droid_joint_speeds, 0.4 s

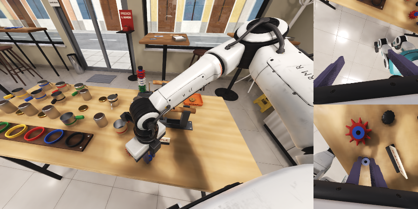R joints 109 19 -115 122 -84 65 69, 320 -53 865, 0 0 -100, 47 -88 0, 23. L joints 21 141 12 102 -32 107 -163, 255 360 1240, 0 0 -100, 0 -100 0, 128. Torso joints 335. Base. Head -19 42. Camera 149 -27 1310, 70 -24 -67, -32 -95 0

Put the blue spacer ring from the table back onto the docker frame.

[0.08, 0.04, 0.09, 0.02, 0.13, 0.08, -0.04, 0.88, 0.00, 0.00, 0.00, 0.00, 0.00, 0.00, 0.00, 0.00, 0.000, 0.000, 0.000, 0.000, 0.00, 0.00]
